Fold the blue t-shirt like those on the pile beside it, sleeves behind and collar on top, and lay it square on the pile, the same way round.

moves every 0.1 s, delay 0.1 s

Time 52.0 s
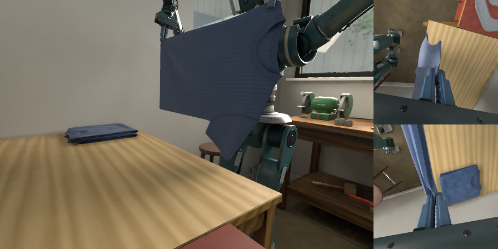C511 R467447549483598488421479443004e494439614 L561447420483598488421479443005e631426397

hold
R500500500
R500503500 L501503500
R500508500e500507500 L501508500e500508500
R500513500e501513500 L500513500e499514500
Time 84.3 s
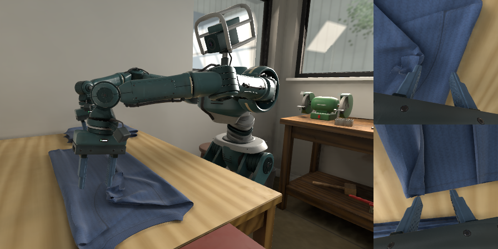C511 R393559494508600505419510442050e431491553 L445559373486599490420483443051e524499403

R504457495497500504500 L502457509501500499500
R508455493498500504500 L503455514502500497500
R511454492498500503500 L503454519503500496500
R514454490498500502500e507477499 L503454523504500495500
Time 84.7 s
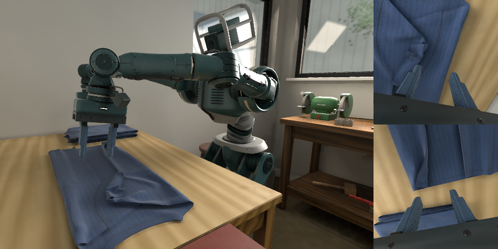C511 R396540491502600502419503441050e433483555 L446540379489599493419487443051e524489405

R516456490e508477498 L505456528505499494500e492476516
R517459491499500501500 L505459531504500494500
R516464492 L505464529504500495500
R513470494 L504471525503500496500
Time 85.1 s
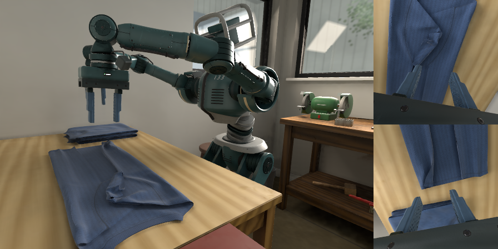C511 R403522487500600500419500441050e436474555 L448522391497600499419497442051e522480411

R507483496 L502484514502500497500
hold
R499500499500500500500 L500501500
hold
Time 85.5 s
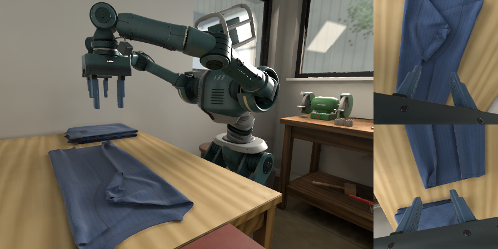C511 R405517486500600500419500441050e437472554 L449518395500600500419500442051e520478413

R500500500 L501501500500500500460
L504510499500502500460
L509519497500504501460
L513527496500506501500
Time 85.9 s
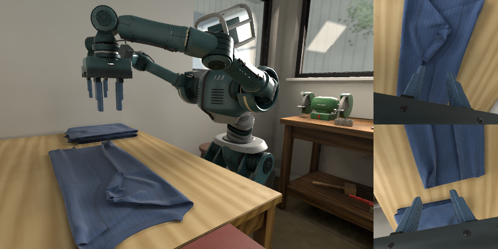C511 R404517486500600500419500441050e437472554 L450520395500600500417500444033e522478411

L515531496500507501500
L515535496500508500500
L515537496500508500500
L515539496500509501500
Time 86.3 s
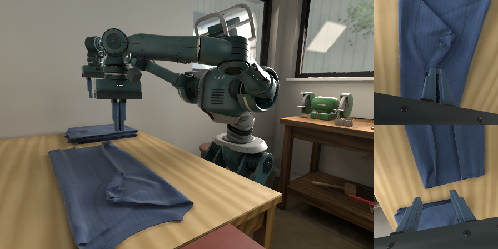C511 R405518486500600500419500441050e437472554 L457536392499600500411499454002e533484400

L514539496499510501500
L512539497499510500500
L510538498500510500500
L508535498500509501500
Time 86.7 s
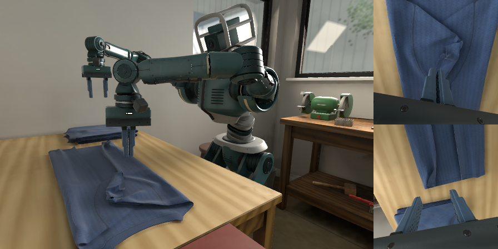C511 R405518486500600500419500441050e437472554 L462553391498600499405498468002e539491395

L507533498500509501500e506510495
L505530499499508501500e503511496
L503526499499507501500e502511497
L501523499500506501500
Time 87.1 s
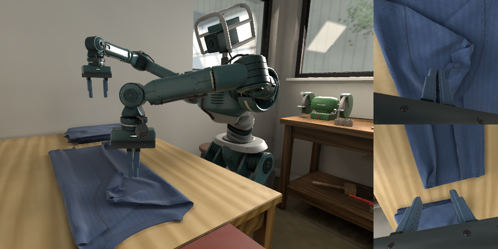C511 R405517486500600500419500441050e437472554 L465566391496600499402496479002e541496393

L500517499500505500500
L500510500500503500500
L500503501
hold
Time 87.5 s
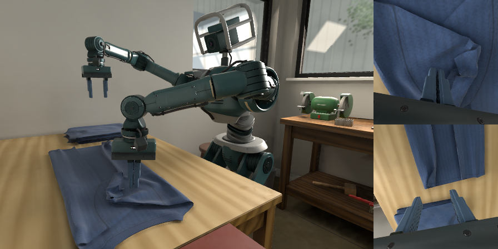C511 R405518486500600500419500441050e437472554 L465571390496600499401496484002e540498393

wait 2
L500500500
L500501500
L500502500
L500502500
L500502500
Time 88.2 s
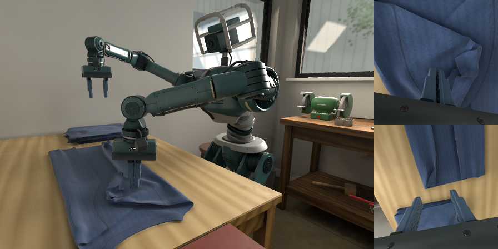C511 R405517486500600500419500441050e437472554 L465571390496600499401495484002e540498392

hold
L500501500
L500501500
L500502500
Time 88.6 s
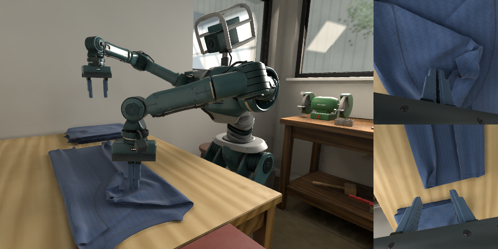C511 R405517486500600500419500441050e437472554 L465572390496600499401495484002e540499392

L500502500
hold
L500501500
L500502500
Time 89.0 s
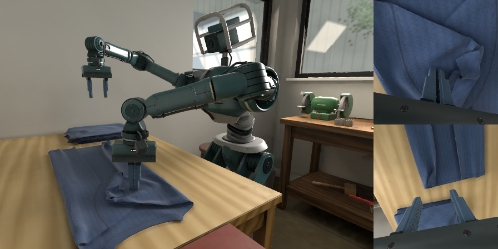C511 R405517486500600500419500441050e437472554 L465572390496600499401495484002e540499393

hold
L500501500
L500501500500500500508
L498502499
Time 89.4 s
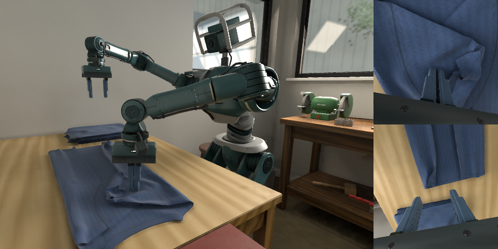C511 R405517486500600500419500441050e437472554 L465573390496600499401496484003e540499393

L496501499500500500515
L495501499
L496501499500500500508
L496502500
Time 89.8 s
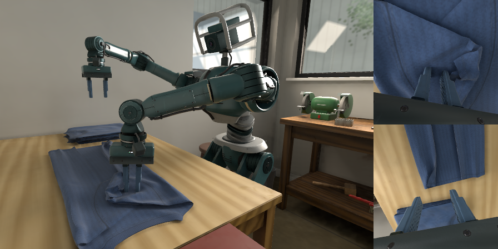C511 R405517486500600500419500441050e437472554 L463574390496600499401495484026e538500393

L496502500500500500507
L495502499
L496502499500500500508
L496501499
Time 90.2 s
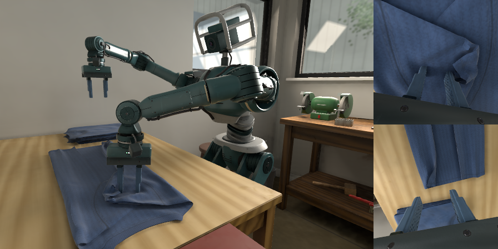C511 R405517486500600500419500441050e437472554 L461574390496600499401495484041e536501394

L496501499500500500508
L495501499
L495501499500500500507
L495501499
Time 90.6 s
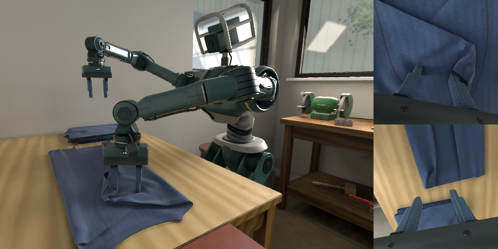C511 R405517486500600500419500441050e437472554 L459574389496600499401496484056e535501395

L496501499500500500508
L495501500
L496501500500500500508
L495501499
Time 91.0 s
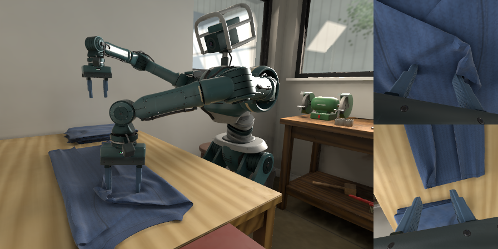C511 R405517486500600500419500441050e437472554 L457574389496600500401496484071e533502397

L496501499500500500508
L495501499
L496501499499500501508
L495501499
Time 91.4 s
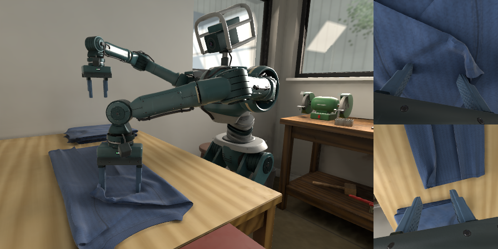C511 R405517486500600500419500441050e437472554 L455574389496600499401496484087e531502398

L496501499500500500507
L496501499
L496501499500500500508
L495501499
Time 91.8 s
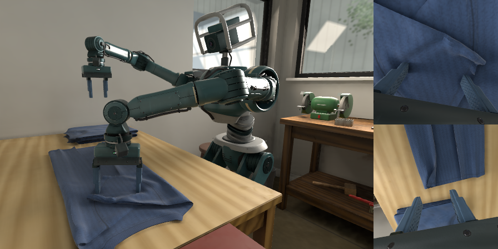C511 R405517486500600500419500441050e437472554 L454574389496600499401496484102e529503399

L495501499500500501508
L495500499500500501500
L496501499
L497501499
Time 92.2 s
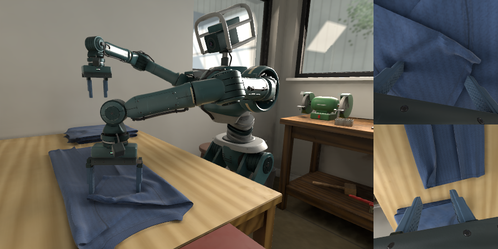C511 R405517486500600500419500441050e437472554 L452574388496600499401496484110e527503400

hold
hold
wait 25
R502507503500500500460 L499492500500497501500
R504514505500500500460 L499483500500493501500
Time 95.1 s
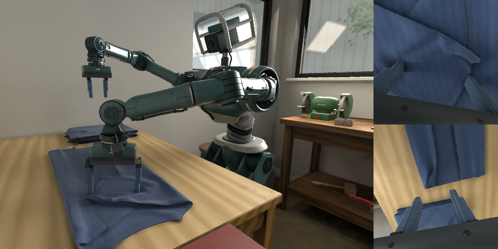C511 R405518487500600500419500441048e436472555 L452573388496600499402496482110e527503400

R505519508500500501460 L498475500500490500500
R506521508500500501467 L499472501500489500500
R506524509 L498470502500488500500
R506526509 L498470502501486500460
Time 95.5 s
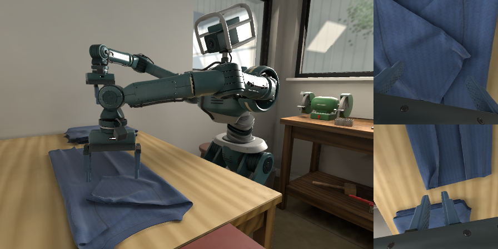C511 R407527490499600500419499441012e435476560 L451561389496600499406496467110e527497401

R506528509 L497468503501485500460
R506530509499500501500e498509513 L496468504501485500460
R506531508e499508512 L495469506500484499460
R506531508 L494469507500483499464
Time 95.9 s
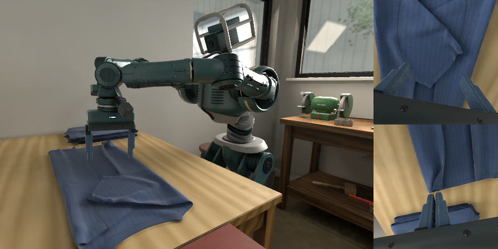C511 R410540494498600499419498441002e434480566 L450548390497600499416497446082e526491403

R505531507 L493471507501483500500
R504531506500500501500 L493474508501484500500
R503530505 L492477509501484500500
R503529504 L491479510500484499500
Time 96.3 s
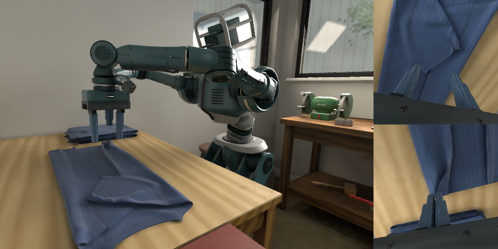C511 R412552496497600499419497441002e433484568 L447538393498600499429498429055e523487406

R502527503499500500500 L491481509500485499500
R502526503 L491484509500486500500
R501523502500500501500 L491487509501487500500
R500521501e499503499 L491489509501489500500
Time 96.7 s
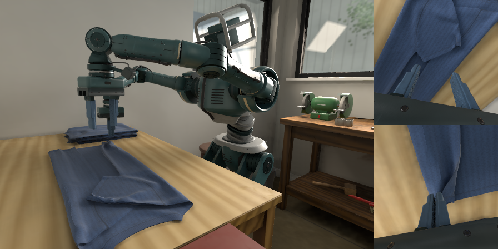C511 R413564498497600498419496441002e432489569 L443529398499600500449499414055e516484415

R500518501 L492492508500490500500
R500514500 L493494507500492500500
R500508500499501500500 L496496504500496500500
hold
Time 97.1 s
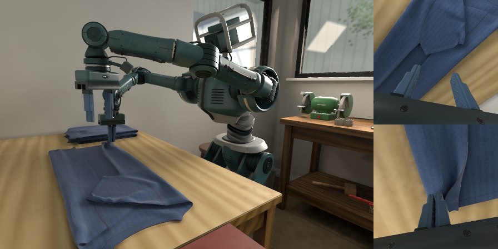C511 R413570498497600498419496442002e432491568 L440526401499600500459500409055e512484420

hold
hold
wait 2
R500501500
hold
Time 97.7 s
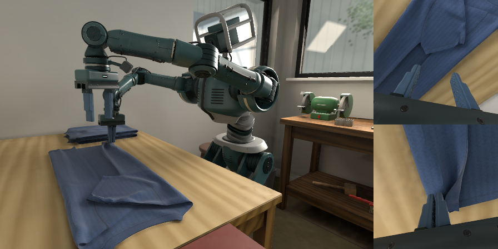C511 R413570498497600497419496442002e432491568 L440526401499600500459499409055e512484420

R500501500
R500501500
R500502500
hold
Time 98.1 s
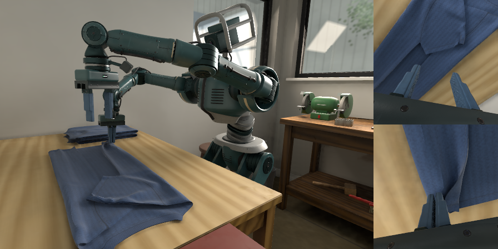C511 R413571498497600497419496442002e432491568 L440526401499600500459499409055e512484420

R500501500
R500501500
R500502500
hold
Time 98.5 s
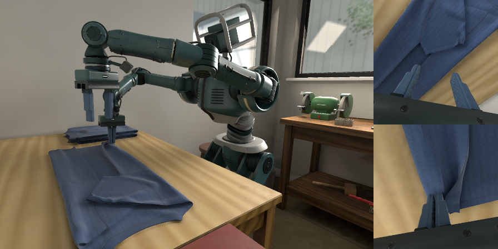C511 R413572498497600497419496442002e431491568 L440526401499600500459499409055e512484420

R500501500
R500501500
hold
R500501500
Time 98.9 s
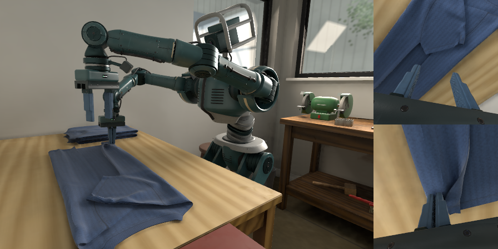C511 R413572498497600497419496442002e431492568 L440526401499600500459499409055e512484420

R500502500
R499502499500500500508
R498501498
R497501498500500500509
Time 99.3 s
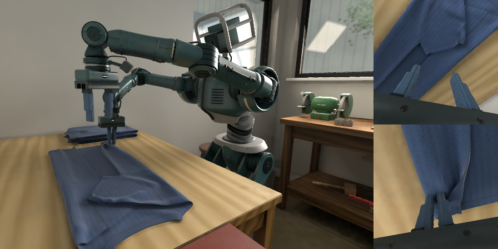C511 R412573498497600497419496442010e431492568 L440526401499600500459499409055e512484420

R497501498
R497501497500500500508
R496501497
R496501497500500500508
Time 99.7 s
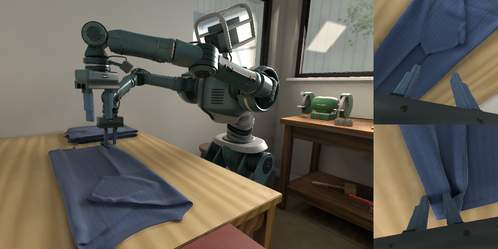C511 R411573496497600498419496442026e431492566 L440526401499600500459499409055e512484420

R496501497
R496501497500500500507
R496501498
R497501498500500500508
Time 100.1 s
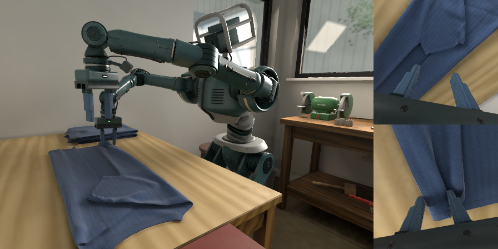C511 R409573495497600498419496442041e431493565 L440526401499600500459499409055e512484420

R497501497
R496500497500500500507
R496500498
R496501498500500500508
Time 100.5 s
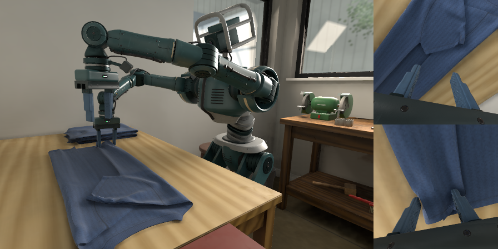C511 R408574494497600498419496442056e430493563 L440526401499600500459499409055e512484420

R496502497
R496501497500500501508
R497501497
R496501497500500500507
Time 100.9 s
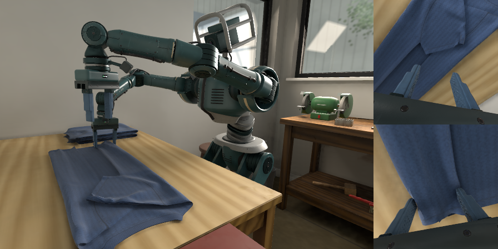C511 R406574493496600498419495442072e430494562 L440526401499600500459499409055e512484420

R496501497
R496501498500500500508
R497501498
R496501497500500500508
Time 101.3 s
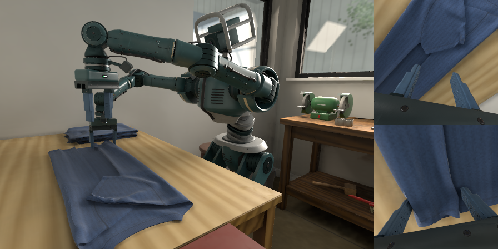C511 R405575492496600498419496442087e430494560 L440526401499600500459499409055e512484420

R496501497
R497501497
R498501498
hold
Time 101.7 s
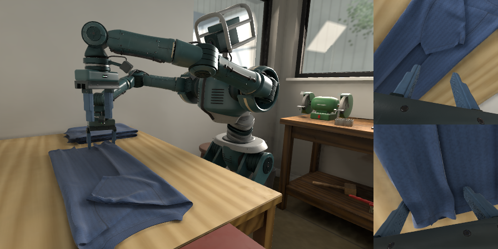C511 R403575491496600498419496442095e430495558 L440526401499600500459499409055e512484420

R500501500
hold
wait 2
R500492501 L499502501500503500495
R500482500 L499503502500506499500
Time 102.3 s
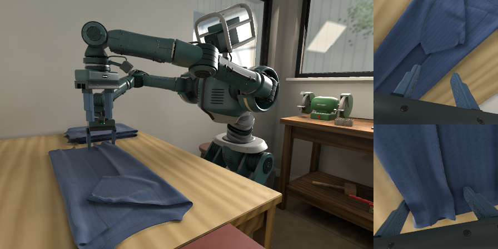C511 R403574491497600498419496442095e430494559 L440527401499600500457499410054e512484420

R500474500 L499504502499508499500
R500472500500500500460 L499504502499509500500
R502479500499502500460 L499504502500509500500
R504487499498505500460 L499504502500510500500
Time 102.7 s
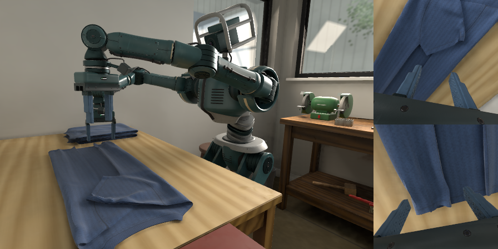C511 R404564491496600497418495443087e431490561 L440528402499600499446499416050e512485420

R505492500498507500463 L498505503499512500500
R506491499498507500500 L498505503499512500500
R507490498498508500500 L498505503500513500500
R508491498498509499500 L498506503500513500500
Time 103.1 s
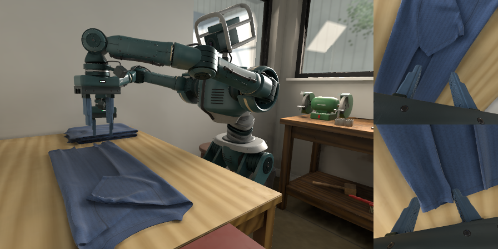C511 R406560490496600494412493452051e431488563 L439530403499600499432499427050e512485419

R509490497497509499500 L498506503499514500500
R510490497497510500500 L498506503499515499500
R511490496497511500500 L498506503499515499500
R512490495497511500500 L498507504499515500500
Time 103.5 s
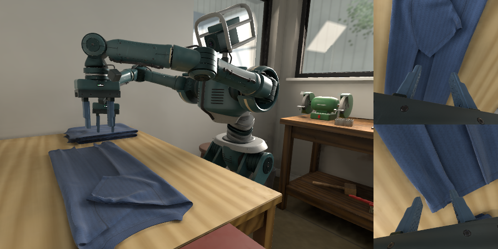C511 R410556489495599491406492466050e432486566 L438533404500600498417498444050e511487420

R514489493497511499500e503491502 L498507504499516500500
R516490492497512499500 L498507503500516500500
R516491491496513500500 L497507504500517499500
R517492491496513500500 L497507504499517499500
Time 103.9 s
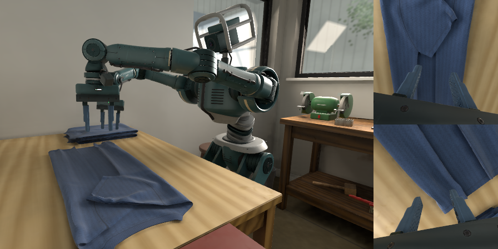C511 R417551486494599487402491484050e433483566 L437536406499600497406498465050e511488419

R518492490496513500500 L498506504499517500500
R520493488496513499500 L498507504499517500500
R521494487496513499500 L498507503499516500500
R522494486496513500500 L497507504499516500500
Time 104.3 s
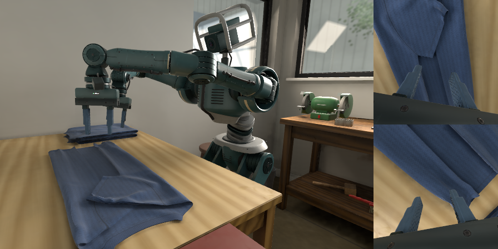C511 R425548481491598482400492504050e434480565 L436539408498600496401498490050e511489419

R522495485496513500500 L498507503499516500500
R523496483497513500500e503488485 L498507504499517500500
R524497483497513499500e503488482 L497507504500516499500
R525498482496513499500e503490482 L497506504500516499500
